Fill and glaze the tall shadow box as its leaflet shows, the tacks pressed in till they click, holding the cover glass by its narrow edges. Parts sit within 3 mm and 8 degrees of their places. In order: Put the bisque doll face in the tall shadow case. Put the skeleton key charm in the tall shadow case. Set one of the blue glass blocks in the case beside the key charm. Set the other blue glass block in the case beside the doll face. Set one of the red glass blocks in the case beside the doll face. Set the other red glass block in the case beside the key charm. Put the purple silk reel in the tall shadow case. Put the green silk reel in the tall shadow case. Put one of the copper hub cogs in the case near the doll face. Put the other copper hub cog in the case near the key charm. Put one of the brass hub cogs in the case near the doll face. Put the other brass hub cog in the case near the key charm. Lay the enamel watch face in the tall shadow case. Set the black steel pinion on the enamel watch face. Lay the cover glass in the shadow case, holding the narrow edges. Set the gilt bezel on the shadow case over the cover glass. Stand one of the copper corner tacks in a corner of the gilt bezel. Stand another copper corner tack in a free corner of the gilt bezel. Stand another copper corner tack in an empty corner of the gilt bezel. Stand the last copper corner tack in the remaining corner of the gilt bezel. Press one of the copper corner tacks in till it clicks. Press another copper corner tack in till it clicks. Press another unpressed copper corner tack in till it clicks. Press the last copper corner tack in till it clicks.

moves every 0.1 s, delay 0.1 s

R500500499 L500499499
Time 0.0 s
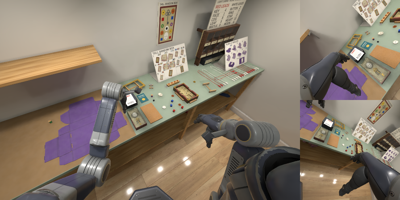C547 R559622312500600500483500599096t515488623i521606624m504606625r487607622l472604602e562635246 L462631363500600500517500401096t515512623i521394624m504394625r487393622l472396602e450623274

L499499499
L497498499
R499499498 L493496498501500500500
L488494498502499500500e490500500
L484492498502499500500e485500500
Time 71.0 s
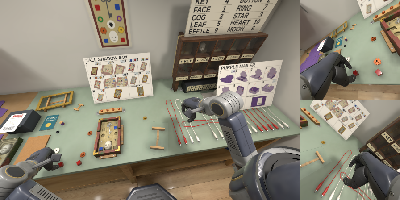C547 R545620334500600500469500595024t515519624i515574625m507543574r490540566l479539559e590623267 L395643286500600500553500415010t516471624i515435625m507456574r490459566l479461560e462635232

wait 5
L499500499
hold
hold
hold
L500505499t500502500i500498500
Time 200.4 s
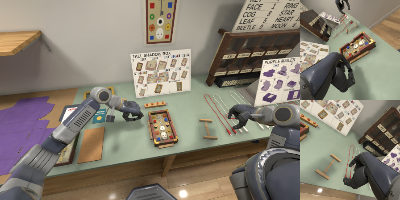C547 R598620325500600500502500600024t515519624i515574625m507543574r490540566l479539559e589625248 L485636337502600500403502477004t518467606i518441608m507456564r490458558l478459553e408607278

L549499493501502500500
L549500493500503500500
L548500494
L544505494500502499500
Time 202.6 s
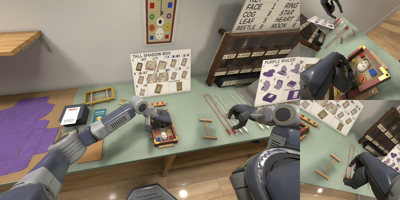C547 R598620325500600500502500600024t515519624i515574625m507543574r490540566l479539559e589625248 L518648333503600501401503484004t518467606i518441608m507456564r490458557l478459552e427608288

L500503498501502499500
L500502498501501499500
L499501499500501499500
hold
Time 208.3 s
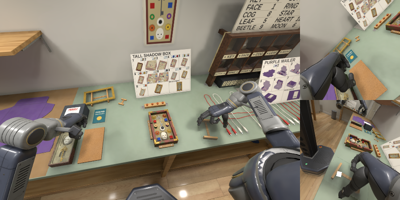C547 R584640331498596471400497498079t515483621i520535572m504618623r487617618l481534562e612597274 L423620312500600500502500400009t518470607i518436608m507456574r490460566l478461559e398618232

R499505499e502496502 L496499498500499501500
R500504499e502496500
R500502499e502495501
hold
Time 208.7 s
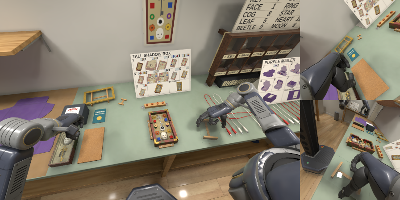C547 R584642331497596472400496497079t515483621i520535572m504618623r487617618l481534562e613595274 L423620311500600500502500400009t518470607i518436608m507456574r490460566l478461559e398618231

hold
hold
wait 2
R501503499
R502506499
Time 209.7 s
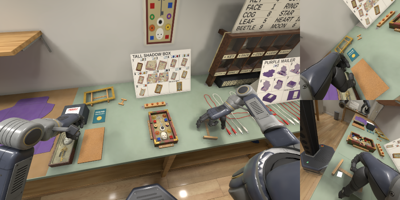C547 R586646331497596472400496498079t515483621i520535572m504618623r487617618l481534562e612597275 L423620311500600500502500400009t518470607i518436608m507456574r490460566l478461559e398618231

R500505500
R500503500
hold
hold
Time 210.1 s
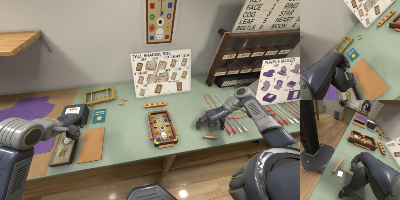C547 R586649332498596471400497498079t515483621i520535572m504618623r487617618l481534562e611597275 L423620311500600500502500400009t518470607i518436608m507456574r490460566l478461559e398618231

hold
Rt499512503m500490503r501492503
hold
Rt499511502m500490502r500493503
Rt500508501m500492501r500495501
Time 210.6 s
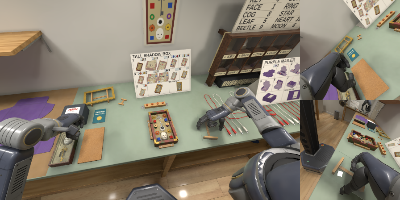C547 R586649332498596471400497498065t514493624i520535572m504610626r487610621l481534562e611597275 L423620311500600500502500400009t518470607i518436608m507456574r490460566l478461559e398618231

Rt501510501m500490502
Rt501515501
Rt500518501m500490502r500496501
Rt499521501r500494501
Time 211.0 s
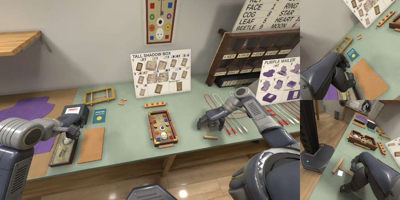C547 R586649332498596471400497498062t517496624i520535572m503611626r487609621l481534562e611597275 L423620311500600500502500400009t518470607i518436608m507456574r490460566l478461559e398618231

Rt497522501
Rt495521500
hold
hold
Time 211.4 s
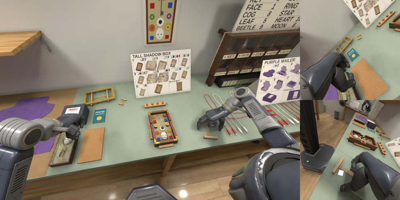C547 R586649332498596471400497498061t515498624i520535572m503611625r486610620l481534562e611597275 L423620311500600500502500400009t518470607i518436608m507456574r490460566l478461559e398618231

R499497499
R499494499
R500491499
R500489499
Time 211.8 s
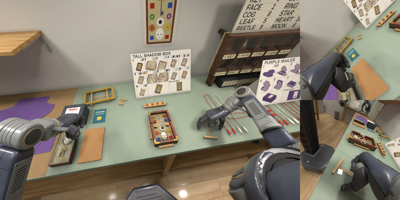C547 R586647332498596471400497498061t515498624i520535572m503612625r486610620l481534562e612597275 L423620311500600500502500400009t518470607i518436608m507456574r490460566l478461559e398618231

R500491499
R500493499
R499495499
hold
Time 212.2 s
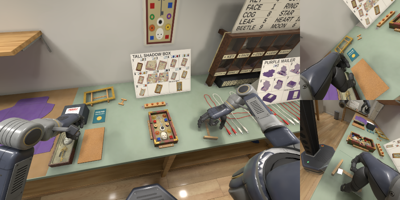C547 R586644332498596471400497498061t515498624i520535572m503612625r486610620l481534562e612596275 L423620311500600500502500400009t518470607i518436608m507456574r490460566l478461559e398618231

hold
R500499499
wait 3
R499494499
R499489499e504492501
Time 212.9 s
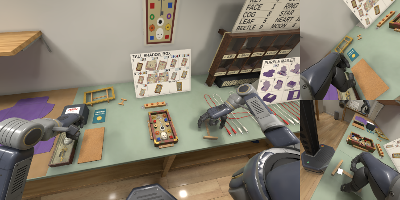C547 R586643332498596471400497498061t515498624i520535572m503612625r486610620l481534562e612596275 L423620311500600500502500400009t518470607i518436608m507456574r490460566l478461559e398618231

R498481499e508485501
R494476499500499500500e508482502 L500500499
R479480500500497500500e503489506
R464488501500495500500e497498509
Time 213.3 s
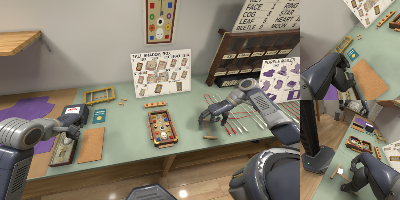C547 R581634332499596472400497495061t515498624i520535572m503612625r486610620l481534562e615589276 L423620312500600500502500400009t518470607i518436608m507456574r490460566l478461559e398618231

R454494501500494500500e492504514
R449498501500494500500e489506517
R449499501500494500500e488505520
R450499501501494500500e486504523
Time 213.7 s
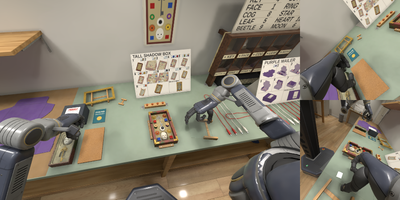C547 R557633333503596471401498485061t515498624i520535572m503612625r486610620l481534562e611591283 L423620312500600500502500400009t518470607i518436608m507456574r490460566l478461559e398618231

R450499502501494500500e484503524
R449499501501494500500e481502527
R449499501501494500500e478501528
R450500501500494500500e476500528
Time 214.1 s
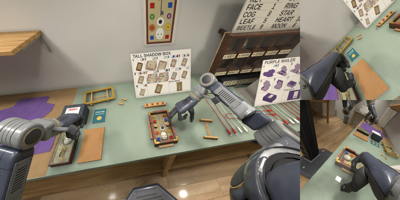C547 R537633333506596473403499476061t515498624i520535572m503612625r486610620l481534562e603592295 L423620311500600500502500400009t518470607i518436608m507456574r490460566l478461559e398618231

R453503501500494500500e474500527
R459506501501495500500e475501523
R475514500501497500500e482506512
R491520499e489513501
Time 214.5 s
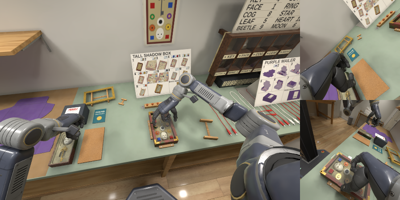C547 R520638334509596473405500469061t515498624i520535572m503612625r486610620l481534562e593593304 L423620311500600500502500400009t518470607i518436608m507456574r490460566l478461559e399618231

R499516499e494512497
R500509499
R500504499
R500502499
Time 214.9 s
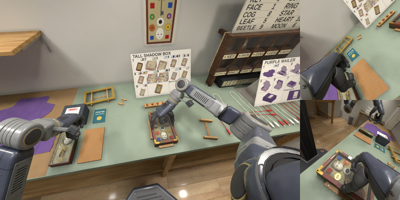C547 R520642334508596473405499469061t515498624i520535572m503612625r486610620l481534562e591597303 L423620311500600500502500400009t518470607i518436608m507456574r490460566l478461559e398618231

hold
hold
hold
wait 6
R500501500
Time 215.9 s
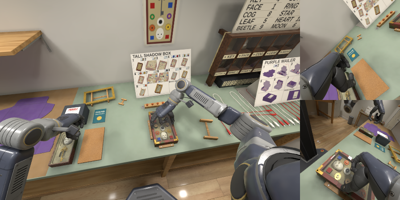C547 R520643334508596474405499469061t515498624i520535572m503612625r486610620l481534562e591597303 L423620311500600500502500400009t518470607i518436608m507456574r490460566l478461559e398618231

R500502500
R500502499
R501502499
hold
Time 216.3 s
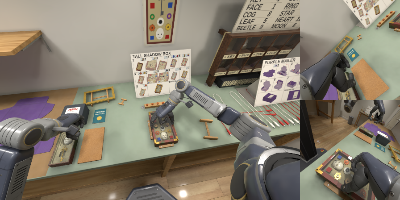C547 R520643334508596474405499469061t515498624i520535572m503612625r486610620l481534562e591597302 L423620311500600500502500400009t518470607i518436608m507456574r490460566l478461559e398618231

hold
R500501499
hold
Rt502493500m500506499r499507498
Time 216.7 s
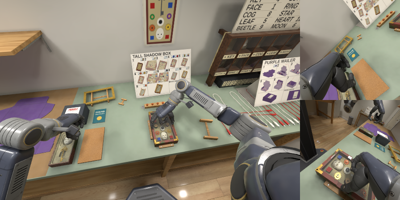C547 R520644334507596473405499469061t515498624i520535572m503612625r486610620l481534562e591597302 L423620311500600500502500400009t518470607i518436608m507456574r490460566l478461559e398618231

Rt506495500m500508498r499509496
Rt509499501m500509497
Rt505495499m500507497
Rt498494499m500501500r500500501
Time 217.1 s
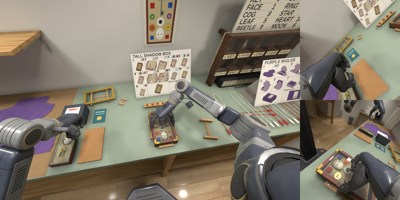C547 R520644334508596473405499469069t522494624i520535572m503621622r485619616l481534562e591597302 L423620311500600500502500400009t518470607i518436608m507456574r490460566l478461559e399618231

Rt494493498m501498501r501498502
Rt494494498m501496501
hold
hold
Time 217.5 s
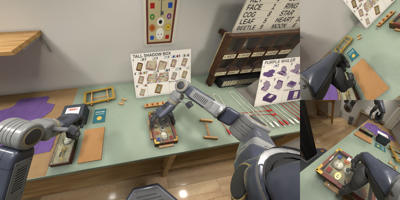C547 R520644334508596474405499469077t515485622i520535572m504618623r486617618l481534562e591597302 L423620311500600500502500400009t518470607i518436608m507456574r490460566l478461559e398618231

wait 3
R501499499500501501500
R501499499499501502500
hold
hold
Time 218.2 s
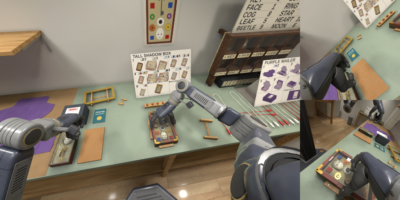C547 R520644334506596473405497470077t515485622i520535572m504618623r486617618l481534562e591598302 L423620311500600500502500400009t518470607i518436608m507456574r490460566l478461559e398618231

R500499499500501500500
hold
hold
Rt499509502m500492502r501493503
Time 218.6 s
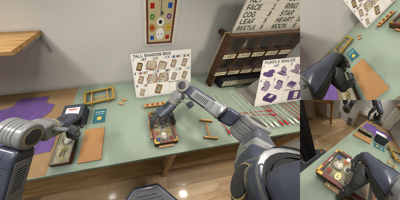C547 R520644334506596472404497471077t515485622i520535572m504618623r486617618l481534562e591598302 L423620311500600500502500400009t518470607i518436608m507456574r490460566l478461559e398618231

hold
Rt499509502m500492502r501492503
Rt500508501m500492502r500495502
Rt501509501m500492502r500496501
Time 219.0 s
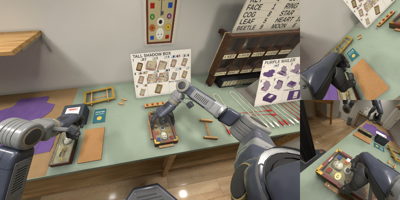C547 R520644334506596472404497471064t515494624i520535572m504610625r487609621l481534562e591598302 L423620311500600500502500400009t518470607i518436608m507456574r490460566l478461559e399618231

Rt500509501r500496501
Rt500512501
Rt499516501
Rt498518501
Rt497519501
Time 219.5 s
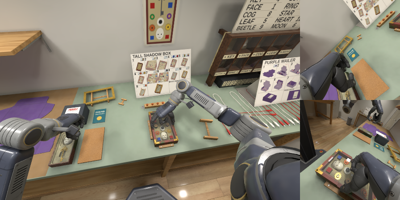C547 R520644334506596472404497471062t516496624i520535572m503612625r487610621l481534562e591598302 L423620311500600500502500400009t518470607i518436608m507456574r490460566l478461559e398618231

hold
hold
R500500499
R500500499500499500500
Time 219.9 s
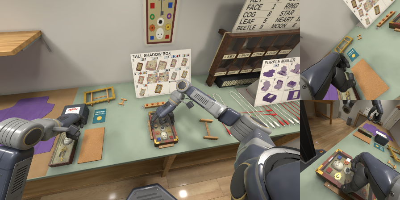C547 R520644334506596472404497471062t515497624i520535572m503613625r487611620l481534562e591598302 L423620311500600500502500400009t518470607i518436608m507456574r490460566l478461559e398618231

hold
R500500500
hold
R500500499
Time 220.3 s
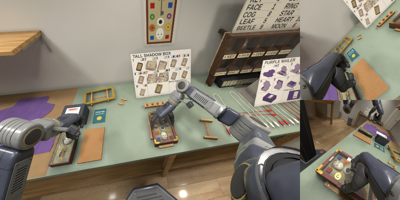C547 R520644334506596472405497470062t515498624i520535572m503613625r487611620l481534562e591598302 L423620311500600500502500400009t518470607i518436608m507456574r490460566l478461559e398618231

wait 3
Rt505496500m500507498r499507497
Rt507500501m500508497
Rt506501502m500508497r499507497
Rt503500501m500504499
Rt497494499m500499501r500501500
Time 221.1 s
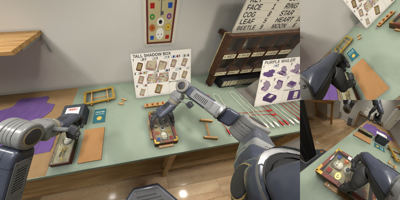C547 R520644334506596472405497470067t521497625i520535572m503621622r486618617l481534562e591598302 L423620311500600500502500400009t518470607i518436608m507456574r490460566l478461559e398618231

Rt494487496r500499501
Rm500497501r501498501
hold
Rt499498499m501499500
